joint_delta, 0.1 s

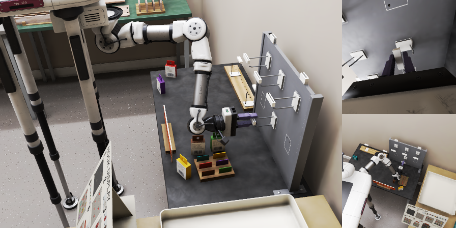R joints 23 101 140 102 161 102 -53, 708 -411 900, 99 -14 1, 1 0 -100, 23. Torso joints 652. Base. Camera 173 -1351 1769, 17 76 -62, 97 -26 -5

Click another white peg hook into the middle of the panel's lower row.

R500500500501501500500515 B500500500
